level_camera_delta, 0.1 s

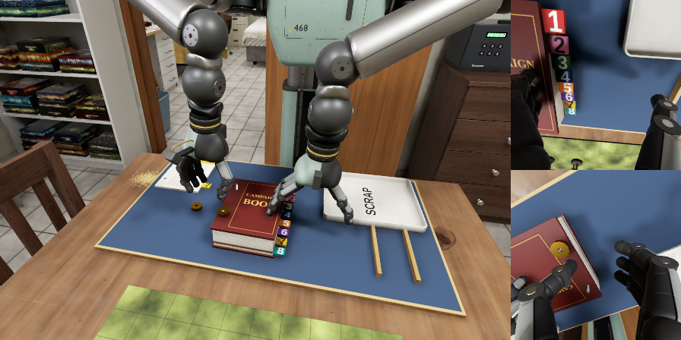R -106 389 541, -6 100 4, -84 -8 54, 53, tips 0 -35 145, 23 33 147, 0 35 147, -23 33 147. L 115 433 505, -6 100 1, 97 6 -23, 126, tips 0 84 140, 23 -83 141, 0 -83 141, -23 -83 141. Base. Camera 506, 0 54 84, 100 1 0

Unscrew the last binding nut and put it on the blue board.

R526503468500524500501t500499500i500500500m500499500r500501500 L506512500499499492500t500500500i500509505m500509505r500509505 B500500500
